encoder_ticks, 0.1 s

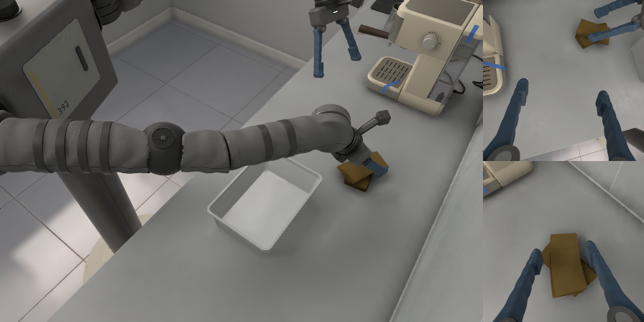R joints 80 -14 -77 22 -116 53 -24, 791 158 61, 49 44 -75, 68 -74 0, 79. L joints 91 61 -84 81 -103 81 -44, 661 378 167, 38 -32 -87, -65 -76 0, 124. Camera 641 -480 776, -18 59 -79, 96 29 0
2954,1885,1170,2296,732,2652,1778,79,3087,2739,1088,2974,873,2973,1545,124

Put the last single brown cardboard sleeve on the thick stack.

2980,1956,1139,2445,695,2695,1873,119,3087,2739,1088,2974,873,2973,1545,124
